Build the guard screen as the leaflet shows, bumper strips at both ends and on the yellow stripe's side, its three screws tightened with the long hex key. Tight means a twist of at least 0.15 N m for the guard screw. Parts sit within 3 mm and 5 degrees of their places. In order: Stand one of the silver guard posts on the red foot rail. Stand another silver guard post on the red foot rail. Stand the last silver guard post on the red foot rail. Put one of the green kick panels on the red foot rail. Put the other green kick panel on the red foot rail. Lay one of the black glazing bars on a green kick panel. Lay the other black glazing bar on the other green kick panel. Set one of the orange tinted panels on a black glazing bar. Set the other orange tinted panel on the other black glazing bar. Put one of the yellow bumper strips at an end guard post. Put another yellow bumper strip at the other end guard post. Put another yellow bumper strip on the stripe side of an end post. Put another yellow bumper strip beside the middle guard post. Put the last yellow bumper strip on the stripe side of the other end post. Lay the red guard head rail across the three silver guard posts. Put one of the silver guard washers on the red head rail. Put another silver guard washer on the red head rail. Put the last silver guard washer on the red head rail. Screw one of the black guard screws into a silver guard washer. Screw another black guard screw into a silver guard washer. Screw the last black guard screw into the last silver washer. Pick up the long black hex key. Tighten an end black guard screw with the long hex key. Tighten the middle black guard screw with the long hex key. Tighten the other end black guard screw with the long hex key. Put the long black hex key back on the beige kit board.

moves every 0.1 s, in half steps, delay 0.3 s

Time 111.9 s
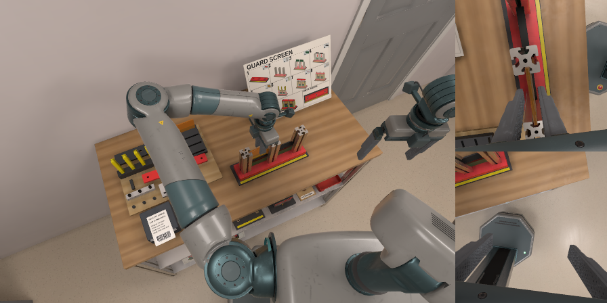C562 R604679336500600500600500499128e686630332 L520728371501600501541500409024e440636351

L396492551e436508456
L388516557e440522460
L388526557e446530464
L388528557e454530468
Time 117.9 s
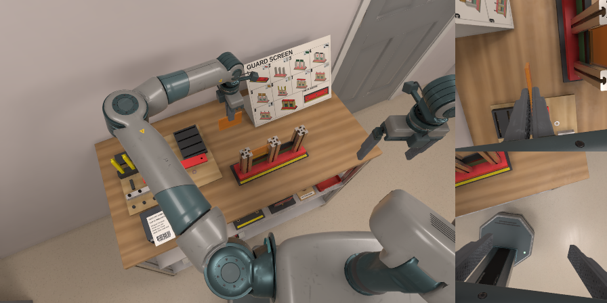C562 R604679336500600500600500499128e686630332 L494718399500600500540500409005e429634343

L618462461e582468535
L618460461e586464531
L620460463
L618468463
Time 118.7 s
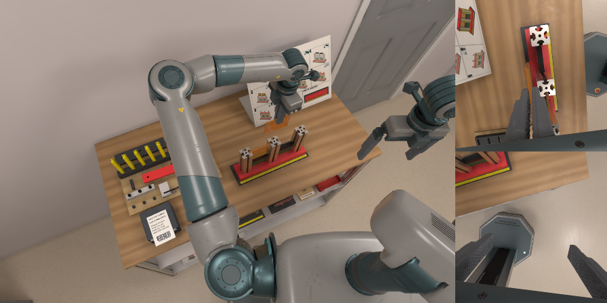C562 R604679336500600500600500499128e686630332 L537705386500600500540500409005e457623355

L504518496
hold
hold
L498498496
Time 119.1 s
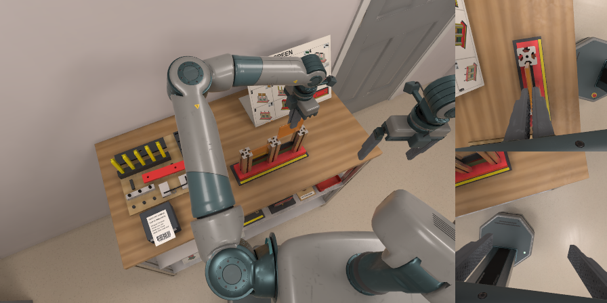C562 R604679336500600500600500499128e686630332 L547708383500600500540500409005e467623358

hold
L498502498502500500500
L498506498502500498500
L500510498
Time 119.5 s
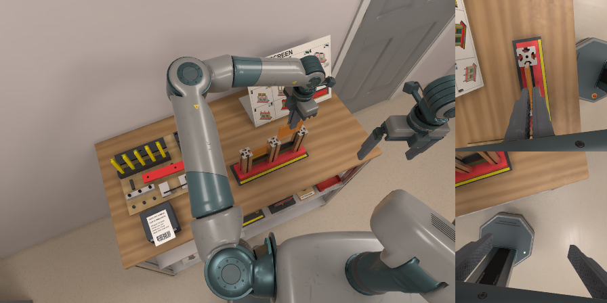C562 R604679336500600500600500499128e686630332 L547708383500600500540500409005e467624359

L500512498
L500510498
L498508498
L498506498
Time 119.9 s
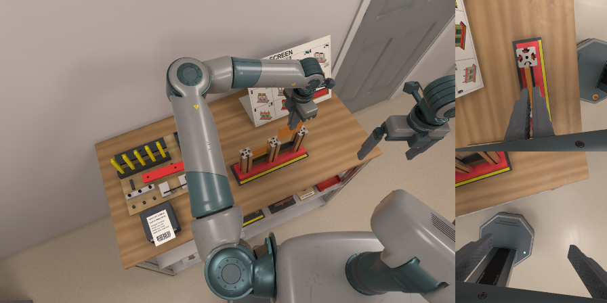C562 R604679336500600500600500499128e686630332 L547710383501600501540500408005e467625359

hold
hold
hold
hold
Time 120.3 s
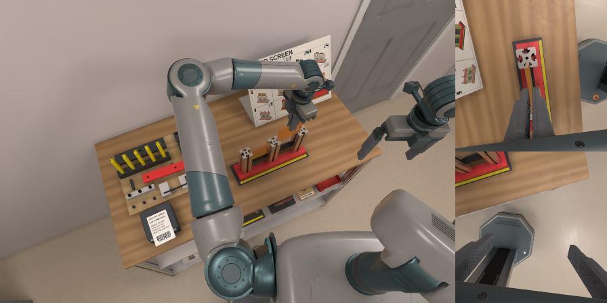C562 R604679336500600500600500499128e686630332 L547711383501600501540500408005e467626359

hold
L496498496
L494500496
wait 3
L498514498
L498534498e506514506
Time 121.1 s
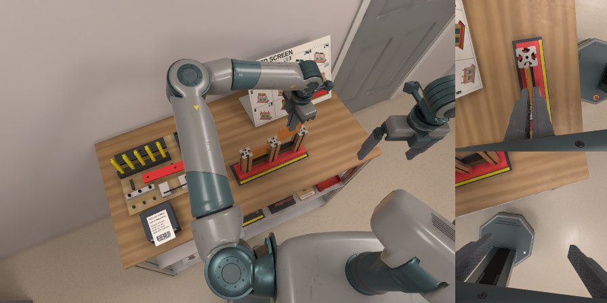C562 R604679336500600500600500499128e686630332 L547712383501600501540500409005e466626359

L498562496e508532512
L498580498
L498578496
L498560498
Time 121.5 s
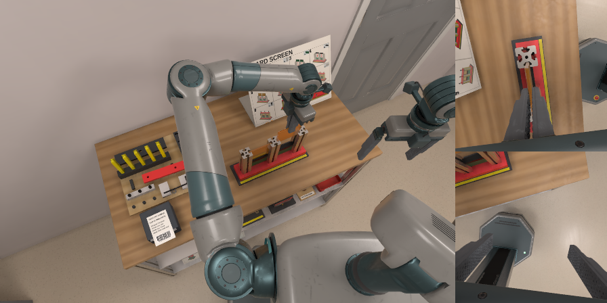C562 R604679336500600500600500499128e686630332 L547716383501600500540500409005e467627359

L498536498
L498522496
hold
hold
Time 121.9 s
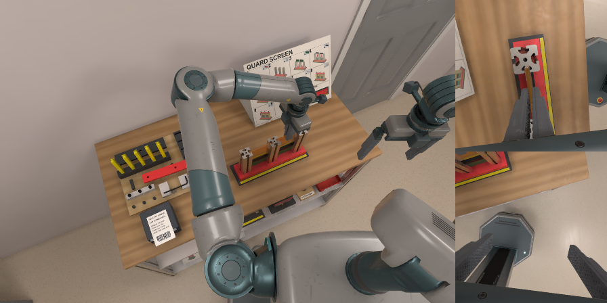C562 R604679336500600500600500499128e686630332 L547729383501600500540500408005e468635362

hold
hold
L498502498500500500519
hold
hold
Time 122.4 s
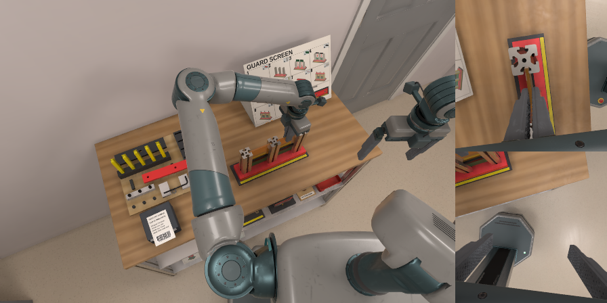C562 R604679336500600500600500499128e686630332 L547731382501600501540500409005e468636362

L498498498502500498500
L498488498
L498474498
L488450498500504500500
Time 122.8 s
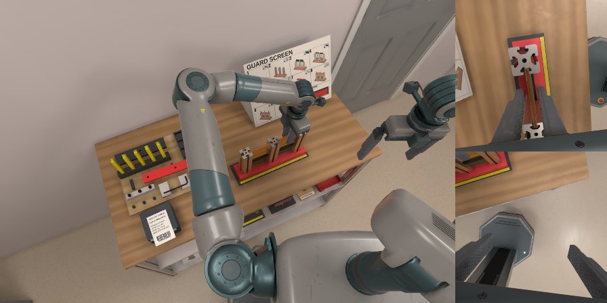C562 R604679336500600500600500499128e686630332 L547731383500600501540500409024e468637362

L472426496500510500500
L446422496500518500503
L414442493500528500500e422472467
L390474491500538500500e404492461
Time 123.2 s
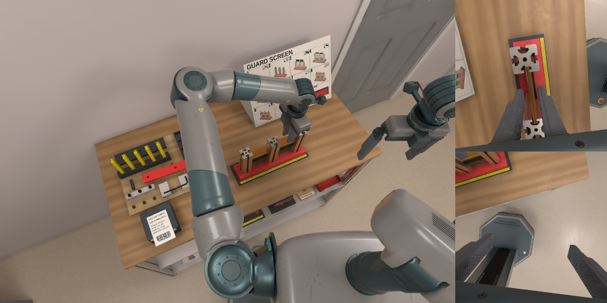C562 R604679336500600500600500499128e686630332 L547727382501600501540501408024e467634361

L378496491498542502500
L376508493498542502500
L378510493500542502500
L378512491500542500500
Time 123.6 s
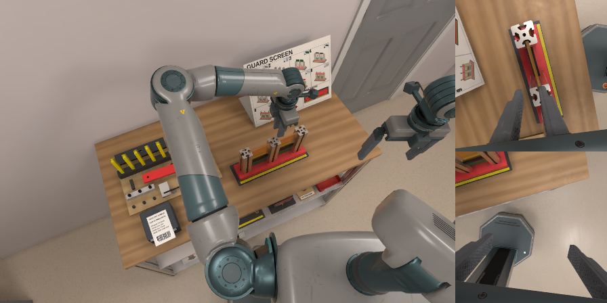C562 R604679336500600500600500499128e686630332 L534717382501600502525501403027e454629356

L378510491500542500500e410520443
L378512491500542502500
L378512493500542502500
L380512491500542502500
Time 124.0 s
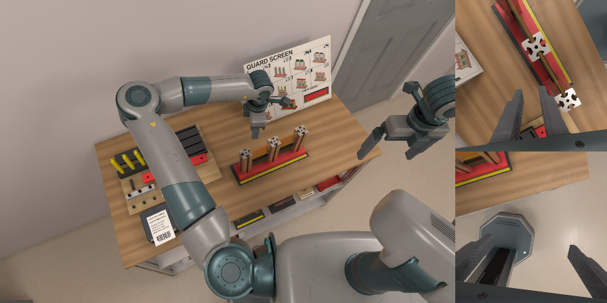C562 R604679336500600500600500499128e686630332 L511719381501600501498501400027e434633347

L380512491500542502500
L380512491500544502500e434520430
L378512493500544502500e440518430
L380510493500542502500e446520432
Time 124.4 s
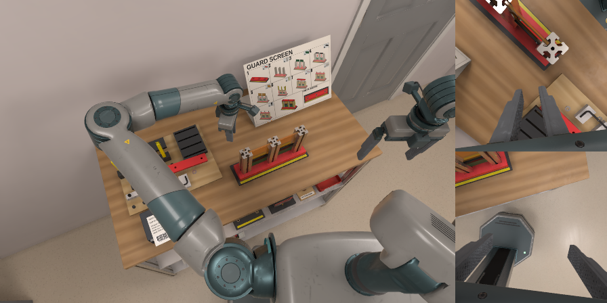C562 R604679336500600500600500499128e686630332 L489721380502600501472501404027e418637334

L380510491500542502500e450522432
L380510491500542502500e456520434
L380510491500544502500
L380510493500542502500
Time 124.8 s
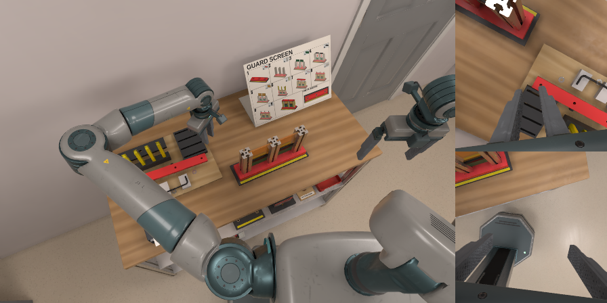C562 R603679336500600500600500499128e686630332 L467723379501600501447501415027e406641321

L380512493500542502500
L382512493500542502500
L384510491500542502500
L400510493500536502500
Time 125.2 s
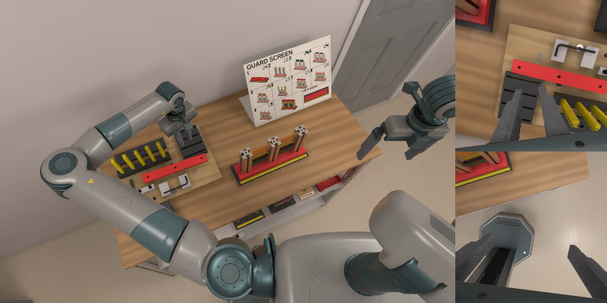C562 R603679336500600500600500499128e686630332 L445726378501600500426501432027e397645308

L428512494502526502500
L460510496502516502500
hold
L498498498
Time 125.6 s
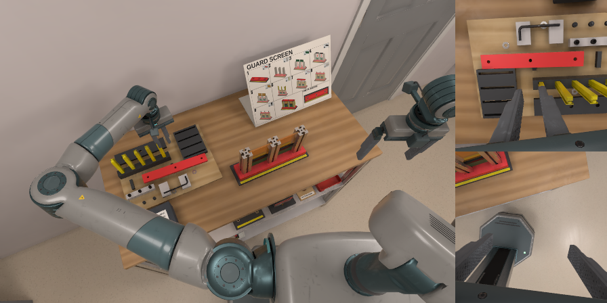C562 R603679336500600500600500499128e686630332 L424728377501600500412501453027e393649298

hold
hold
hold
hold
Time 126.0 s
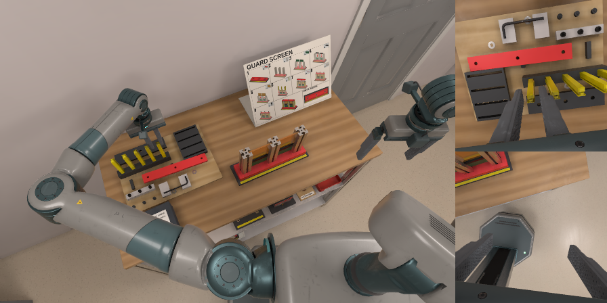C562 R603679336500600500600500499128e686630332 L419730377501600500409501460027e392650296

hold
L504496500
Le504492510
L504496500
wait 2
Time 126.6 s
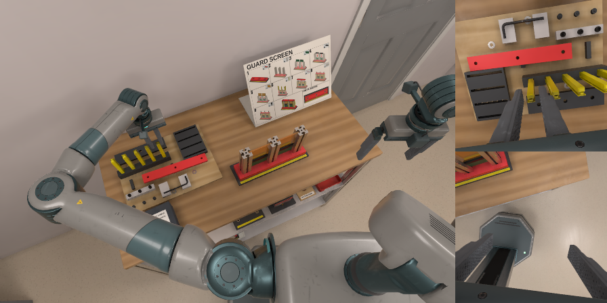C562 R603679336500600500600500499128e686630332 L419730377500600500409501459027e392650296

L502514496
L502530496
L502548496
L504554500500500500500
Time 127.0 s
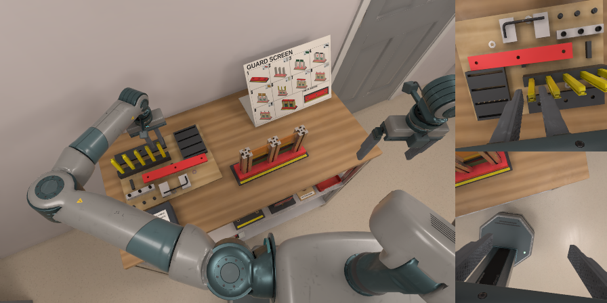C562 R603679336500600500600500499128e686630332 L419729377500600500409501459027e392649297

L504544498
L502526498
L502510498
hold
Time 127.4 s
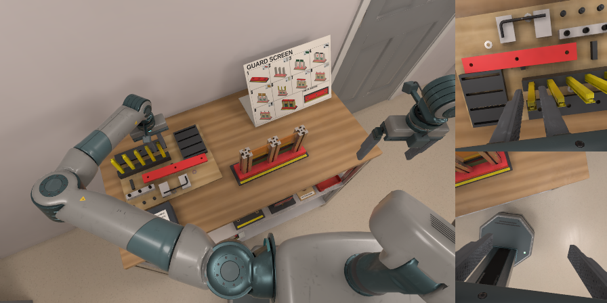C562 R603679336500600500600500499128e686630332 L419738377500600500409500459027e392651298

hold
L502496498500500500473
hold
hold
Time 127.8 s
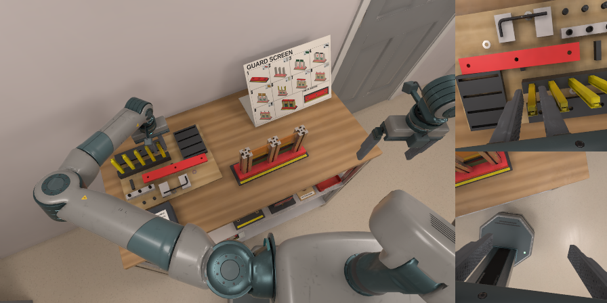C562 R603679336500600500600500499128e686630332 L419741377501600500409501459027e392652299

hold
L502494498
L502480498
L502460498
L502426498
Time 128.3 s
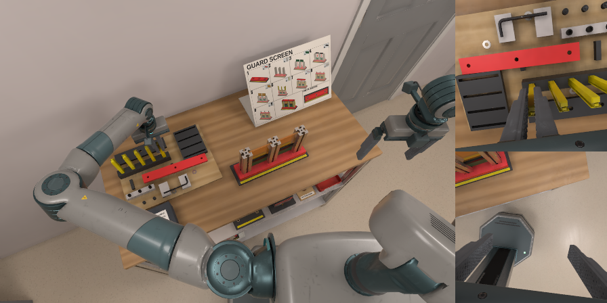C562 R603679336500600500600500499128e686630332 L419741377501600500409501459011e392652299

L508398498500498500500e502472500
L528384500500492500500e506462508
L552388502498486500500e512460522
L584414505498476500500e520462540
